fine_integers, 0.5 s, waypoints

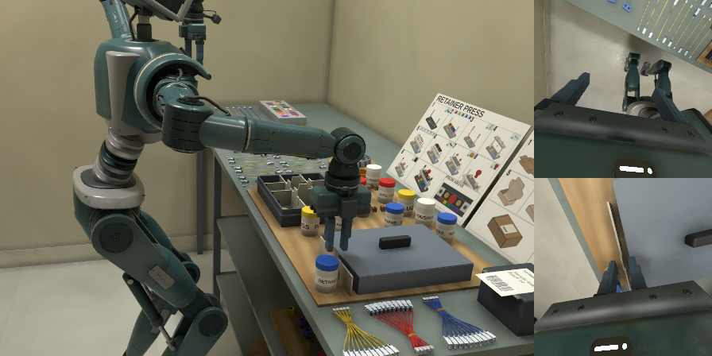R 276 -605 76, 0 0 -100, 99 -16 0, 21. L 240 258 324, 0 0 -100, 0 -100 0, 110. Base. Camera -271 -1431 566, 40 85 -34, 91 -41 4
27645,-60515,7610,23941,20332,-9,2080,23974,25835,32449,31416,2,-1,11000,0,0,0

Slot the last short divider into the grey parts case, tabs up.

27672,-60506,6689,23930,20316,13,0,23969,25836,32450,31411,-2,-1,11000,-3,-7,0
